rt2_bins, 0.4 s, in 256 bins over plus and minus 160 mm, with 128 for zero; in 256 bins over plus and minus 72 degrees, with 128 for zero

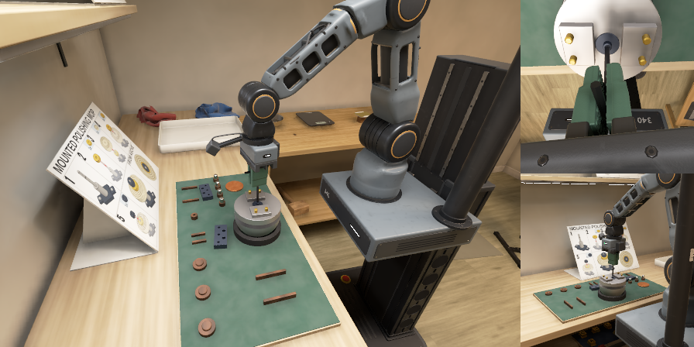R 427 44 172, -1 1 -100, 19 -98 -1, 5. Base. Camera 551 580 526, -20 -83 -52, -97 22 2

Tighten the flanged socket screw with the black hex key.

0 128 128 128 128 128 154 255 128 128 128
